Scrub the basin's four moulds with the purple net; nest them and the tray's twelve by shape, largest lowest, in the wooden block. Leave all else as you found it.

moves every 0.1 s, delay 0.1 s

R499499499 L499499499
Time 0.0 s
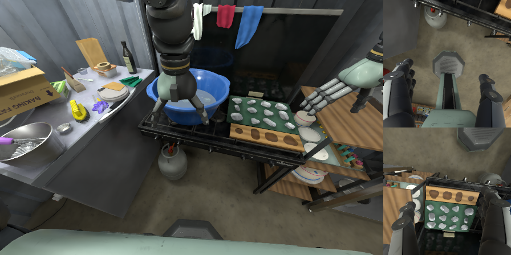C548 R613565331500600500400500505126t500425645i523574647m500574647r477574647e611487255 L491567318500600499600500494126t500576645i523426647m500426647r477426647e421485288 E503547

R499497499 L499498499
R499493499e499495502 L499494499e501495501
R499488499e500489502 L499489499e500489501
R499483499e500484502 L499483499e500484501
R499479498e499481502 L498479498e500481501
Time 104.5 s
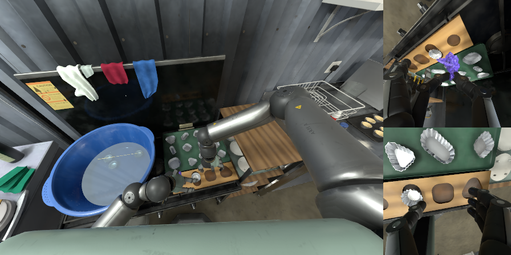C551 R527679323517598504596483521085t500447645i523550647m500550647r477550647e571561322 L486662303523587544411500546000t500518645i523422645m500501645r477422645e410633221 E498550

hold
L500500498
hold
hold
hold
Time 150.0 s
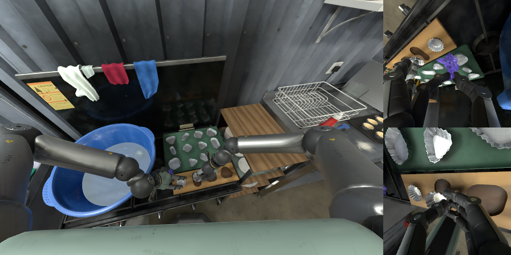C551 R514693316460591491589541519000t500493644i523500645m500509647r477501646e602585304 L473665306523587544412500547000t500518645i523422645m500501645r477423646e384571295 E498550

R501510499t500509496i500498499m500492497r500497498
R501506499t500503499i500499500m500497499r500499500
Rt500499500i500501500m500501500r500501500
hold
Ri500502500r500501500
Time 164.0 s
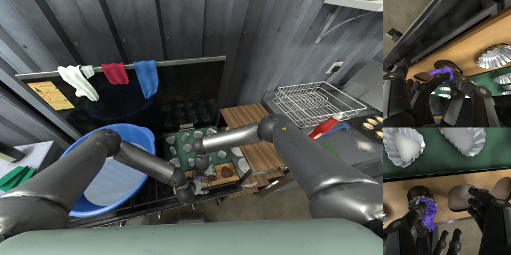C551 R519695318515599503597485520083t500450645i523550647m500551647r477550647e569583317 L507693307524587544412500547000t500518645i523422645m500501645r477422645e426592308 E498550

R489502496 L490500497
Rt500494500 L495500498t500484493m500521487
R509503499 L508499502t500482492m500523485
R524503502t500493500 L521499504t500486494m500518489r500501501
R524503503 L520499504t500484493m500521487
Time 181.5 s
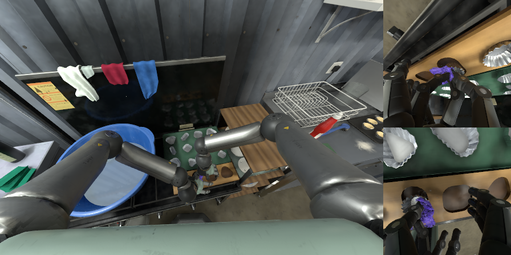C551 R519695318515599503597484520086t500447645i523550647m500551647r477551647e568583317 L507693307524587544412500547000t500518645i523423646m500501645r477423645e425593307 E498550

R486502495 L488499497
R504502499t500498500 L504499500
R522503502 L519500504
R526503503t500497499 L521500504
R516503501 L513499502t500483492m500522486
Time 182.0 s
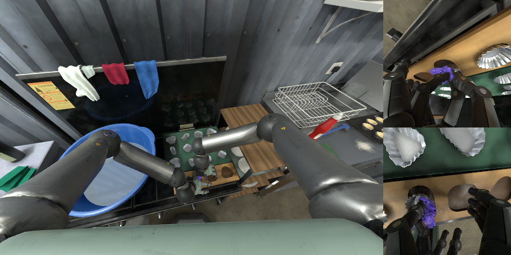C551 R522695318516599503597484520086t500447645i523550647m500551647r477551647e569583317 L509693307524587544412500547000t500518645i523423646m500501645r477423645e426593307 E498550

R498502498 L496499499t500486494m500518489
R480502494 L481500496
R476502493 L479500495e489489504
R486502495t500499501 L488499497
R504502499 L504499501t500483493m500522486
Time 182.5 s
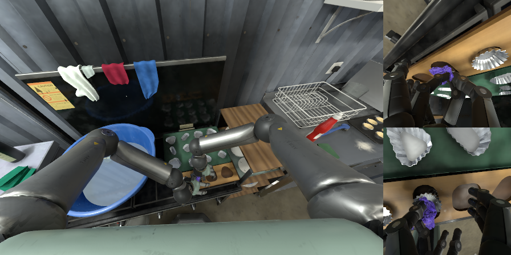C551 R517695317516599503597484520082t500451644i523550647m500551647r477551647e566584317 L505693306524587544412500547000t500518645i523423646m500501645r477423645e425591308 E498550

R522502503t500495501 L519500504t500486494m500518489
R525502503 L522500504
R516503501 Lt500483493m500522486
R500503498 L498499499t500486494m500518489
R487502495t500501500 L487500497
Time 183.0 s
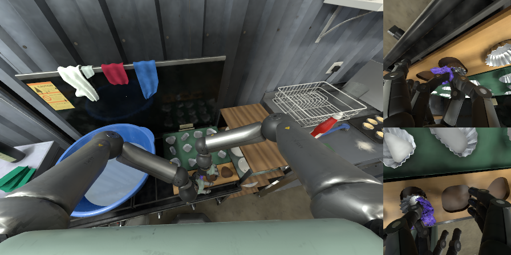C551 R522695319515599503597485520087t500446645i523550647m500551647r477551647e571582317 L510693307523587544412500547000t500518645i523423646m500501645r477423645e427594307 E498550

R485502494 L486500497
R495503497 L495499499
R503503499t500498500 L503499500
hold
Lt500484494m500520488
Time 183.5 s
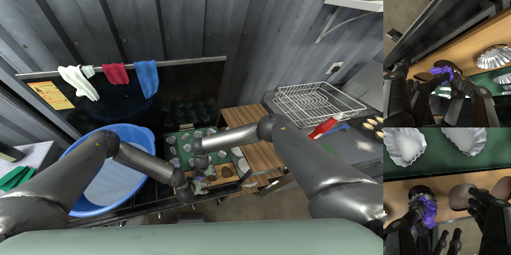C551 R520695318515599503597484520085t500448645i523550647m500551647r477551647e569583317 L507693307524587544412500547000t500518645i523423646m500501645r477423645e425593307 E498550

hold
R501502499 Lt500481492m500524485
Lt500478490m500528481
Lt500476489m500530478
L500498500t500473486m500534473
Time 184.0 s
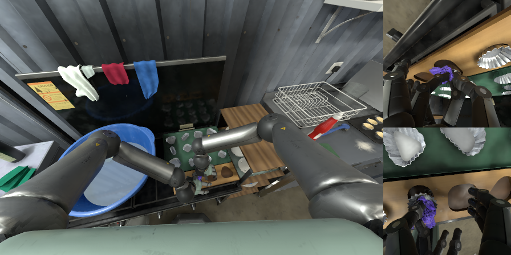C551 R520695318515599503597484520085t500448645i523550647m500551647r477551647e569583317 L508693307524587544412500547000t500517645i523423646m500501645r477423645e426593307 E498550

L498491499t500471484m500537469e498496501
L497484497t500476488i500501500m500531477r500501501e494495501
L496479496r500501500
L496478496t500474486m500534473
L496479496t500471484i500499500m500537469r500499500
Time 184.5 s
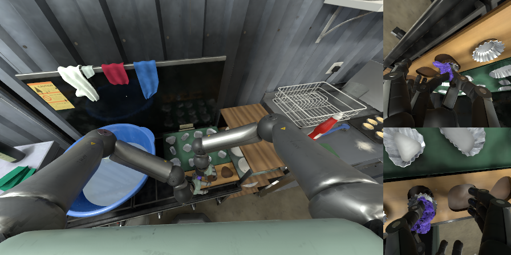C551 R520695318515599503597484520085t500448645i523550647m500551647r477551647e569583317 L506685305524587544412500547000t500517645i523424646m500501645r477424645e421592307 E498550

L497482497
Rt500499501 L499489498
Rt500500501 L499495499t500474486m500534473r500501500
Lt500471484m500537469
hold
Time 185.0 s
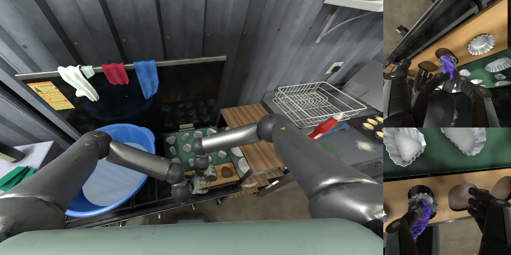C551 R520695317515599503597484520087t500446645i523550647m500551647r477551647e569583317 L505681305524587544412500547000t500517645i523422646m500501645r477423645e419593306 E498550

Rt500502501 L500498498
Lr500499500
L500494498
Rt500503500 L500490499
L500488499e500500500
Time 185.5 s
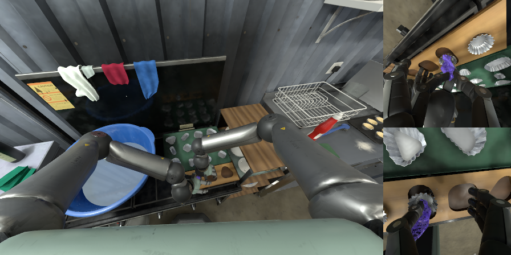C551 R520695317515599503597484520086t500447645i523550647m500551647r477551647e569583317 L505679305524587544412500547000t500517645i523422646m500501645r477422645e419593305 E498550

L500488499e501499501
hold
L500496499
Rt500502500
hold
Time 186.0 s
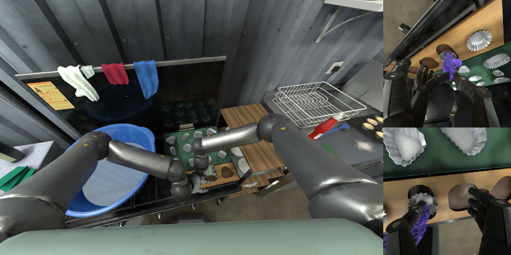C551 R520695317515599503597484520085t500448645i523550647m500551647r477551647e569583317 L505676305524587544412500547000t500517645i523422646m500501645r477422645e419593305 E498550

hold
L500493498
L500488498
L500490499
Rt500502501 L500493499
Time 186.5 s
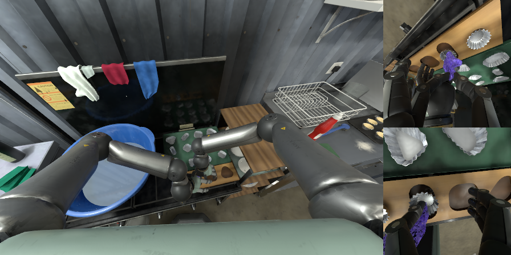C551 R519695317515599503597485521086t500447644i523550647m500551647r477551647e569583317 L505674305524587544412500547000t500517645i523422646m500501645r477422645e420594305 E498550

hold
hold
R503501500 L499493498
R503497500 L499491498
R503494500t500504502 L499490498
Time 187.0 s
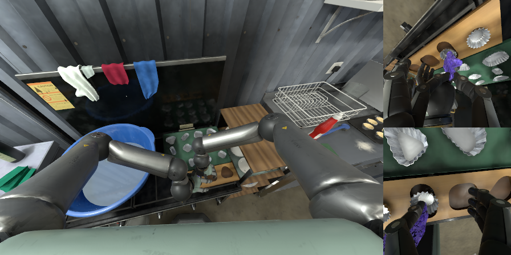C551 R519693317514599503597486521086t500447644i523550647m500551647r477551647e570582317 L505673305524587544412500547000t500517645i523422646m500501645r477422645e420594305 E498550

R503494499 L499490498
R503493499t500504501 L500491499
R503493500 L500492499
R502493500 L499494498
R502493499
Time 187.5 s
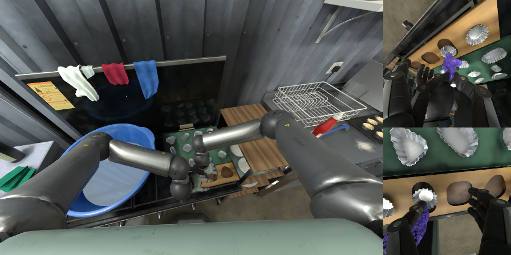C551 R520689317515599503597484520084t500449645i523550647m500551647r477551647e570580318 L505670305524587544412500547000t500517645i523422646m500501645r477422645e421594305 E498550

R501495499
Rt500501500
L500499499
Lt500476488m500532477r500502500
R501498499t500499500 Lt500482492i500502501m500524484r500503501
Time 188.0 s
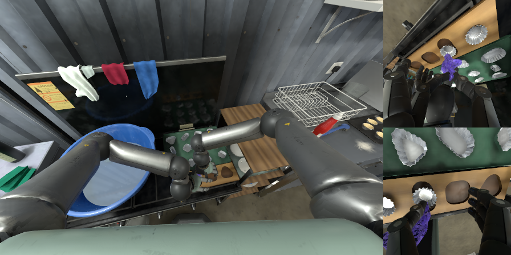C551 R520687317517599503596483520083t500450645i523550647m500551647r477551647e570579318 L505669305524587544412500547000t500517645i523422646m500501645r477422645e421594305 E498550

R501491499e497488504 L499498498t500486495i500502500m500518490r500503501
R500482499t500498500e496477507 L498498497i500501500r500501500
R499475500e498475507 L497498497r500499500
R500473499e499475506 L497498497t500486494i500499499r500498499
R500471500e499470506 L497497497i500499499m500519489
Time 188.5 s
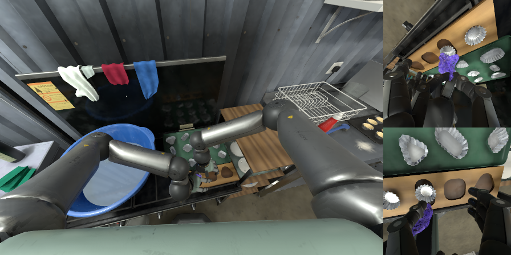C551 R520678317517599504596483520084t500449645i523550647m500551647r477551647e569568321 L504669304524587544412500547000t500517645i523424646m500501645r477424646e421594305 E498550

R500472500e498474504 L498497497
R500474499e499475503 L498498497i500499500r500499500
R501480499e498476502 L496498497i500499500
R505494501e500487501 L490496497e489495500
R509510504e505503499 L484493497
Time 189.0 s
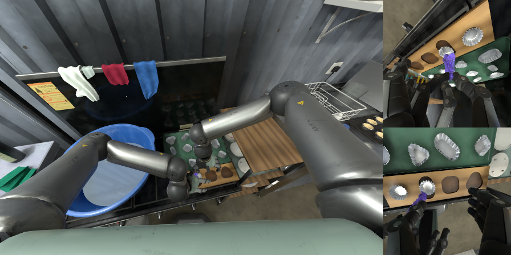C551 R520668318517599504596483520085t500448645i523550647m500551647r477551647e568558322 L502669303523587544412500547000t500517645i523423645m500501645r477423645e419594305 E498550

R513520506e510514498 L476491498
R514523507e512518497 L472488499
R514523505e510517497 L473490498
R511517505e508512497 L480491498
R507510502 L490495498
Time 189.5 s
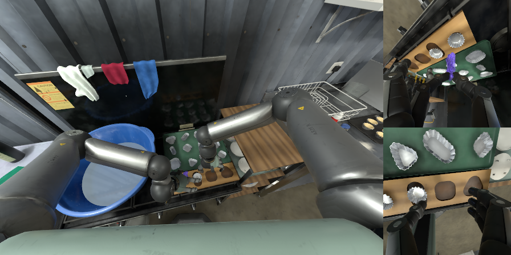C551 R528678321517598503596483520085t500448645i523550647m500551647r477551647e574563321 L488663303524587544412500547000t500517645i523423645m500501645r477423645e404588302 E498550

L497498499
hold
hold
hold
hold
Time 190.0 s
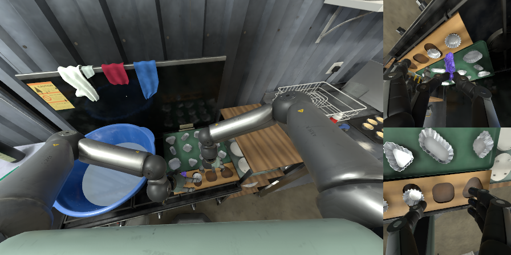C551 R528680322517598504596483520085t500448645i523550647m500551647r477551647e574564321 L487663303524587544412500547000t500517645i523423645m500501645r477423645e402587301 E498550

hold
hold
hold
hold
hold
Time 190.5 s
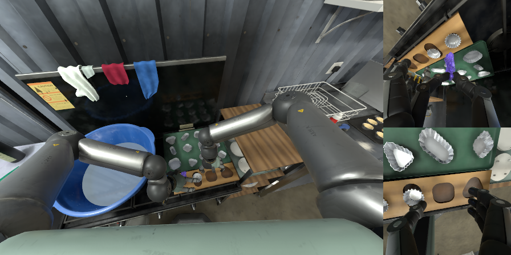C551 R528680322517598504596483520085t500448645i523550647m500551647r477551647e574564321 L487663303524587544412500547000t500517645i523423645m500501645r477423645e402587301 E498550

R501499500 L502500499
R507500502 L508505500
R513502503 L515510501
R517503504 L524517503
R516502504 L530521504
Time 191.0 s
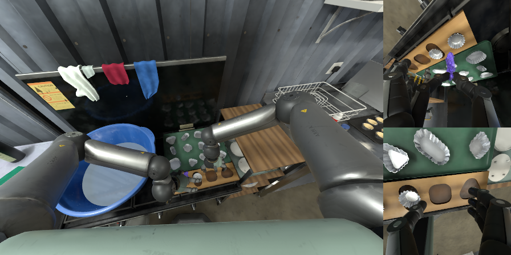C551 R532680323517598504596483520085t500448645i523550647m500551647r477551647e577564320 L492666304524587544412500547000t500517645i523423645m500501645r477423645e405589302 E498550

R510501502 L527519503t500484493m500521487
L520514502t500481491m500525484
R500499499 L509506500t500478490m500528481
L502500499t500484493i500501501m500521487r500501500
L500499499t500486494i500501500m500519489
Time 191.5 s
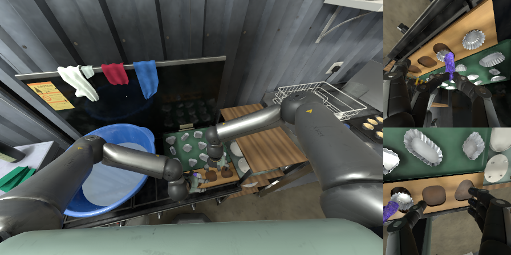C551 R535681324517598504596483520085t500448645i523550647m500551647r477551647e580564319 L502674305523587544412500547000t500517645i523423645m500501645r477423646e415595303 E498550

hold
Lr500499500
Li500499500
hold
hold
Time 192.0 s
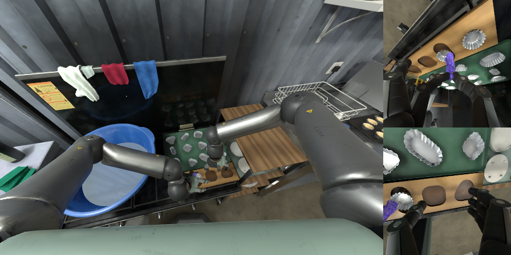C551 R535681324517598504596483520085t500448645i523550647m500551647r477551647e580564319 L502674305524587544412500547000t500517645i523423645m500501645r477423645e415595303 E498550

hold
hold
L506495503e508498504
L512493507
L513499507
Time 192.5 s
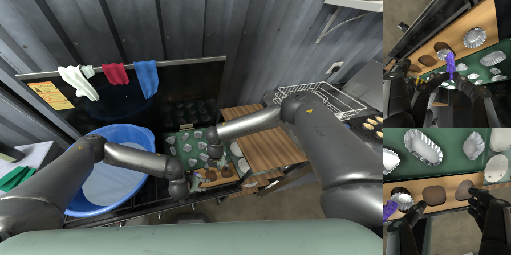C551 R535681324517598504596483520085t500448645i523550647m500551647r477551647e580564320 L504673306524587544412500547000t500517645i523423645m500501645r477423646e416595303 E498550

L508509504
L504513501
L500515498
L499514498
L499514498
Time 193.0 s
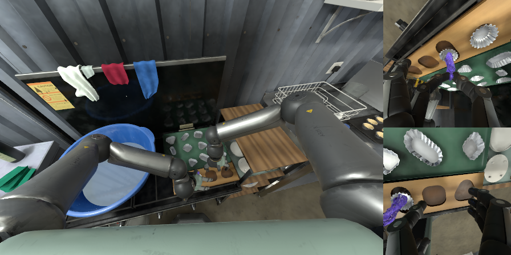C551 R535681324517598504596483520085t500448645i523550647m500551647r477551647e580564320 L507679308523587544412500547000t500517645i523423645m500501645r477423646e419595304 E498550

L500513498
R499500498 L499513497
R493500495 L499514497
R486501492 L499514497
R483502491 L500513497
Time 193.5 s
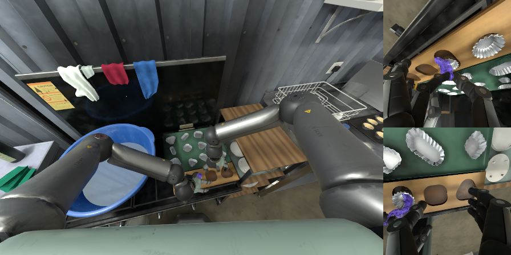C551 R533681323517599504596483520085t500448645i523550647m500551647r477551647e579564320 L507687307523587544412500547000t500517645i523423645m500501645r477423646e420595304 E498550

R485502491 L499512498
R491501494 L500507498
L500502499
hold
hold
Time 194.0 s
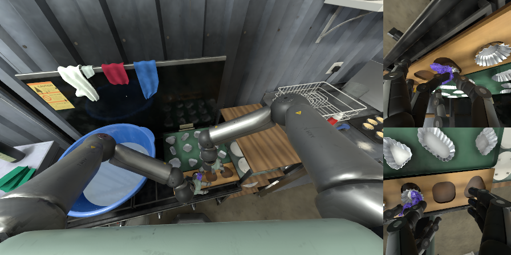C551 R528682320517598504596483520085t500448645i523550647m500551647r477551647e574566320 L507691307524587544412500547000t500517645i523423645m500501645r477423646e422595305 E498550

R499499499
hold
R495502497
R490506495
R485509493
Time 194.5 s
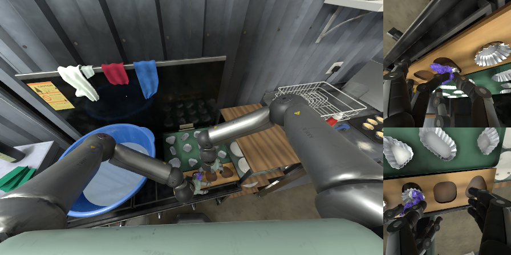C551 R526683319517598503596483520085t500448645i523550647m500551647r477551647e571568321 L507691307524587544412500547000t500517645i523423645m500501645r477423646e421595305 E498550

R483512493
R487515494 L500500499
R493517496 L500502499
R498516498 L501502499
R500514499t500499499 L501502499
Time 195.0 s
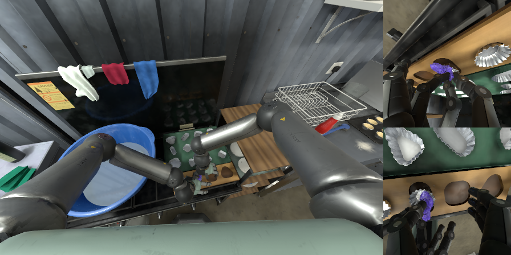C551 R521691317517598503596483520085t500448645i523550647m500551647r477551647e566573320 L507692307524587544412500547000t500517645i523423645m500501645r477423646e422595305 E498550

R500512499 L501502499
R500510499 L501503499
R500506499
hold
hold
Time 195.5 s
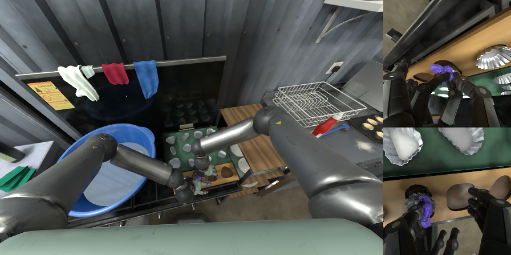C551 R521695317516599503597483520084t500449644i523550647m500551647r477551647e565577319 L507693307524587544412500547000t500518645i523423645m500501645r477423646e423596305 E498550

Rt500498500
hold
hold
R493502498t500497501 L494499499e498494503
R487502496 L489500498
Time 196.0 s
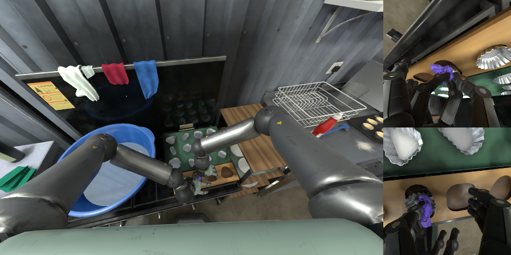C551 R520695317516599503597484520084t500449644i523550647m500551647r477551647e565577319 L507693307524587544412500547000t500518645i523423645m500501645r477423646e422596305 E498550

R490502496 L491500498
R498502497 L498500499
R513503500t500494500 L512499502
R525503503t500493500 L521499503
R522503502 L517499502
